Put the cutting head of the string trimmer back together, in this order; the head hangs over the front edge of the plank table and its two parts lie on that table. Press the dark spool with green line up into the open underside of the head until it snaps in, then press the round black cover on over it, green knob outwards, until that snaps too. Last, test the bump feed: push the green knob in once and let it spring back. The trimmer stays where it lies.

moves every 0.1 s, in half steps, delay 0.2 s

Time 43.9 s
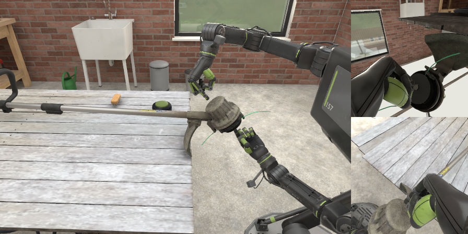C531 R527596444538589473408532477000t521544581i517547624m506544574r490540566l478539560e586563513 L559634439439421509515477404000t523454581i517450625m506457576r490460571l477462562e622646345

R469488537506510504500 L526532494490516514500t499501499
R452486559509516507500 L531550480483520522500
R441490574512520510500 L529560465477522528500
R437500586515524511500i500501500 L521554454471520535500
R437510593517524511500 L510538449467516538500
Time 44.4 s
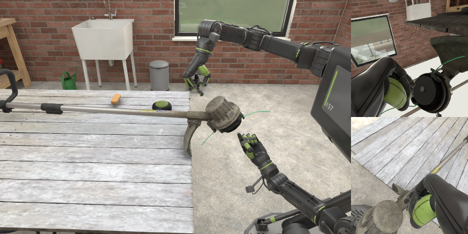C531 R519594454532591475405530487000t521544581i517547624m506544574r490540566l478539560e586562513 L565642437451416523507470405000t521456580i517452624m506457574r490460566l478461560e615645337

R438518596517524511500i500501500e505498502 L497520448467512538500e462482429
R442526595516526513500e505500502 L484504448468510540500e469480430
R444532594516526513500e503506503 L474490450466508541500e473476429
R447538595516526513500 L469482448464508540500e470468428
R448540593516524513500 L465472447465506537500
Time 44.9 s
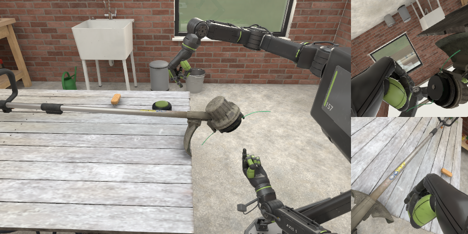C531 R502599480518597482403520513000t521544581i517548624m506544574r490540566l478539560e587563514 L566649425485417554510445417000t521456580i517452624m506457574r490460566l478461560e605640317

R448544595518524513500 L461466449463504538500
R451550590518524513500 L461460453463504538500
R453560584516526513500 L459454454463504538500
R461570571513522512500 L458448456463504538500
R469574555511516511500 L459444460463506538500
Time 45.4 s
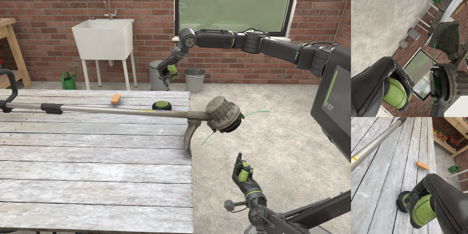C531 R488612506506600494407507537000t521544581i517548624m506544574r490540566l478539560e583567511 L556642413514440579530427439000t521456580i517452624m506457574r490460566l478461560e591624298

R481568535507508506500 L459440464463506538500
R489558517 L456434470463504538500
R497532503 L456430480465506537500
L455424487466508539500e437356498
L455422496466510541500e446354514
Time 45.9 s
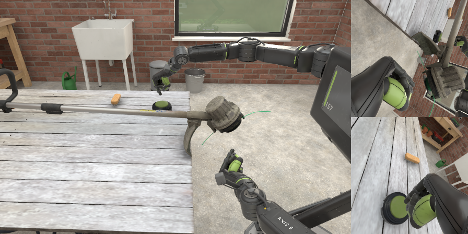C531 R482630518501600500411501546000t521544581i517548624m506544574r490540566l478539560e580575508 L545627405532479592554424464000t521456580i517452624m506457574r490460566l478461560e573592287

L457420506466512541500e452354531
R502498499 L456422515466516539500
L456422519466518539500
L458426525467520538500
L463428531467522536500
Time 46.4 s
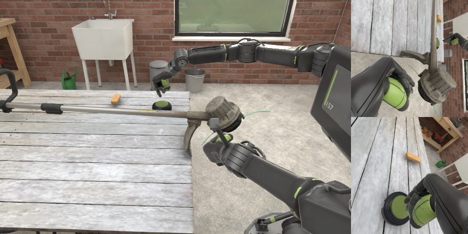C531 R482630518500600500411500546000t521544581i517548624m506544574r490540566l478539560e580574508 L533609406543521588576439477000t521456580i517452624m506457574r490460566l478461560e561555295

L466436539468524534500
L470442544467526532500
L479454551468528529500e487450589
L486464559468530529500
L499478569468534527500
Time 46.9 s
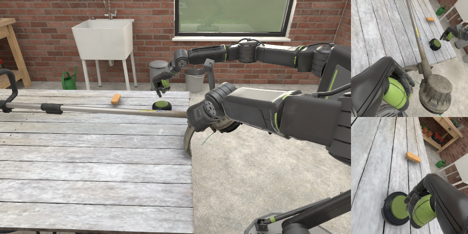C531 R482630518500600500411500546000t521544581i517548624m506544574r490540566l478539560e580574508 L523593417547562562588460473000t521456580i517452624m506457574r490460566l478461560e558536315

L510490576469534525500
L519506578472532521500
L526514580473532519500
L528518567476526516500
L523514549483520513500e501514570
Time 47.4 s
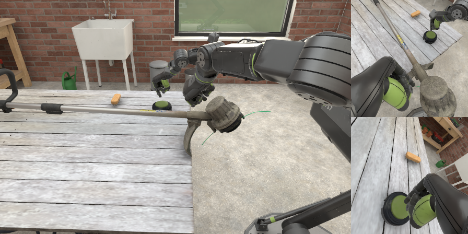C531 R482630518500600500411500546000t521544581i517548624m506544574r490540566l478539560e580575508 L525592434546584530585469458000t521456580i517452624m506457574r490460566l478461560e556532343

L514506525492510507500e499514537
L507502506497504503500
hold
hold
hold
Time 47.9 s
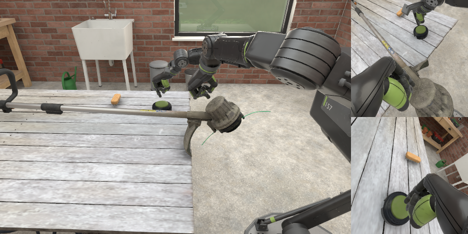C531 R482630518500600500411500546000t521544581i517548624m506544574r490540566l478539560e580575508 L528596443542590514582470451000t521456580i517452624m506457574r490460566l478461560e556533353

Rt499500507i499511503m500501503r500500501
Rt496489530i498538504m499508519r500499511l500499504
Rt496462541i501563494m498540539r498521540l499504525
Rt496432524i502566481m498573532r497565545l495535544
Rt496435499i504546478m499571513r497585524l491576527
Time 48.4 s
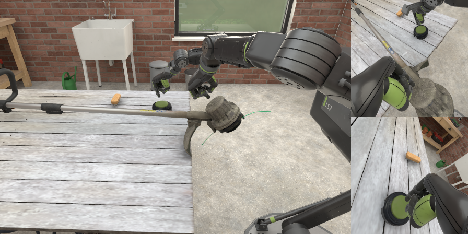C531 R482630518500600500411500546006t519540601i516574629m505548588r490539574l478538563e580575508 L528596443542590515582470451000t521456580i517452624m506457574r490460566l478461560e556533353

Rt498457485i504519487r500563500l491577499
Rt499482488i503505495m500520493l497546482
Rt501493494r501512493l502514488
Rt501498497r500507496l502506493
R501504497t500505504i500490508m500490508r500498503l503496504
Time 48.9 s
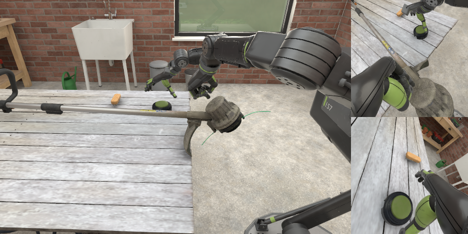C531 R482630518500600500411500546096t514465608i521629608m504628610r488625608l468620590e580575508 L528595443542590515582470451000t521456580i517452624m506457574r490460566l478461560e556533353

R502524499t500511508i500493506m500493505l501498502e493506494
R503544503t500510507i500495503m500497501r500494505l501498502
R503556503501502502500t500501501i500496503m500496503r500495504l501498502
R503560501t500499500i500496503r500495504
R502556499t500499500
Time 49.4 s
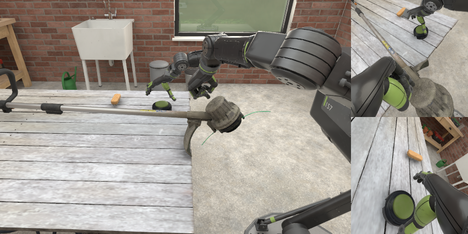C531 R482637519500600500411500546096t515473614i521622613m504624613r488624611l471618592e579577507 L528595443542590515582470451000t521456580i517452624m506457574r490460566l478461560e556533353

R502546499t500506504i500496503m500495503r500495504l500495504
R502534499t500510506i500496503m500495503r500495504
R503522497t500509505i500496503m500496503r500494504l500495504
Rt500502501i500495503m500496503r500495503l500497503
Ri500496503m500496503
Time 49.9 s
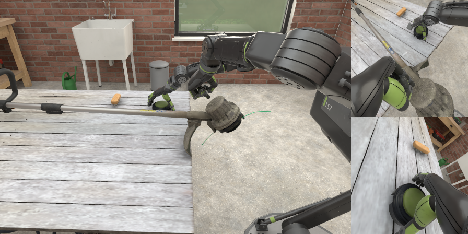C531 R482650519500600500412500547096t515479618i521616618m504615619r488616617l472612597e578583504 L528596443542590515582470451000t521456580i517452624m506457574r490460566l478461560e556533353

Rt500500501
Rt500502502i500494504m500495503r500494503l500492505
Rt500505503i500492504m500495503
Rt500508503i500495502m500495502r500494502l500495503
Rt500508503i500499500m500494501r500494500l500495503
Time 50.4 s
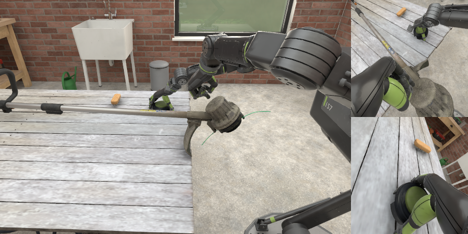C531 R482651519499600500412499547096t515481620i521610623m504609624r488609621l472604603e578583504 L528595443542590515582470451000t521456580i517452624m506457574r490460566l478461560e556533353

Rt500502501i500502499m500495500l500495502
Rm500495500r500496500l500496502
Rt500507502i500497501m500499500r500499500l500504498
Rt500526505i500488503m500495501
Rt501542504i499480504m500490501r500495501
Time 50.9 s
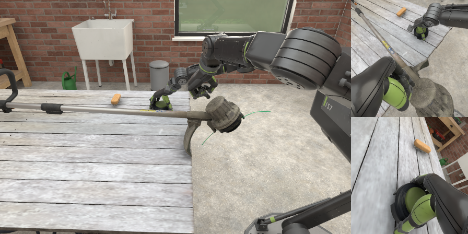C531 R482651519500600500412499547096t515485622i521607623m504604625r488601621l472597606e578583504 L528595443542590515582470451000t521456580i517452624m506457574r490460566l478461560e556533353

Rt501544501i499478504m500485501r500492501
R502496499t501543500i499477504m500478499r500490502l499501500
R502488499t500544500i499473504m501477499l499497501
R502478499
R501464497i499474504m501478500r501491501l500498501
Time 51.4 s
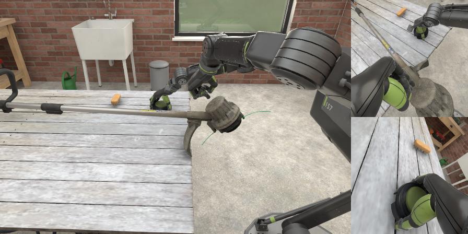C531 R482651519500600500412499547094t516494624i521603625m503604625r487601622l472598606e578583505 L528596443542590515582470451000t521456580i517452624m506457574r490460566l478461560e556533353

R503464497
R503476497
hold
hold
R502468495507496502500t499546500i499476504m501480500
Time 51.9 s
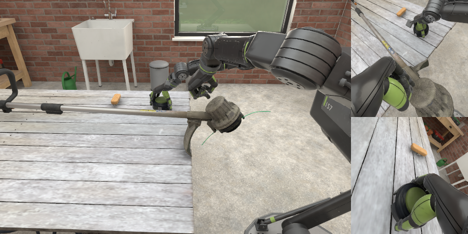C531 R482645519499600500412499547094t516493624i521602625m503603625r487600622l472596607e579581506 L528595443542590515582470451000t521456580i517452624m506457574r490460566l478461560e556533353

R504440494516492502500e508468514
R514424492529486502500
R527430487536480499500
R537440486542476499500
R544454485545476500500
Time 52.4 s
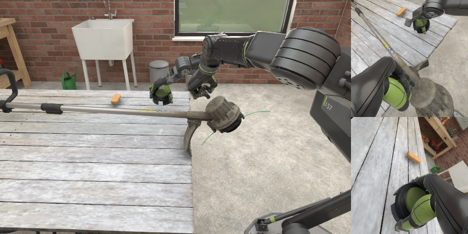C531 R484632519498598519407491537095t515493624i522603625m503603625r487600622l472596607e583574511 L528595443542590515582470451000t521456580i517452624m506457574r490460566l478461560e556533353

R549464483545476500500
R555470481546474502500
R559478480546474502500
R562484478544476503500
R566488477543476505500t499545501i498474504r502492501
